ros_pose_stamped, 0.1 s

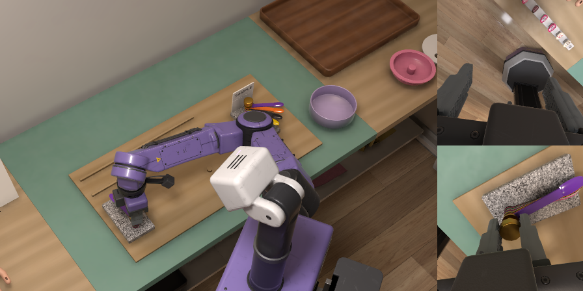R 441 -215 77, 0 0 -100, 67 -74 0, 26. L 520 266 326, 0 0 -100, 0 -100 0, 94. Base. Camera -48 624 1655, 19 -57 -80, -93 -37 4
right_pose: {position: {x: 0.4412, y: -0.2152, z: 0.0768}, orientation: {x: 0.932, y: 0.362, z: 0.001, w: 0.000}}
right_gripper: {position: 0.0264}
left_pose: {position: {x: 0.5200, y: 0.2662, z: 0.3255}, orientation: {x: 1.000, y: 0.000, z: 0.000, w: 0.000}}
left_gripper: {position: 0.0940}
base: {forward: 0.0000, left: 0.0000, turn_left: 0.000}

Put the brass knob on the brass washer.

right_pose: {position: {x: 0.4410, y: -0.2151, z: 0.0759}, orientation: {x: 0.933, y: 0.360, z: 0.001, w: 0.000}}
right_gripper: {position: 0.0002}
left_pose: {position: {x: 0.5203, y: 0.2660, z: 0.3255}, orientation: {x: 1.000, y: 0.000, z: 0.000, w: 0.000}}
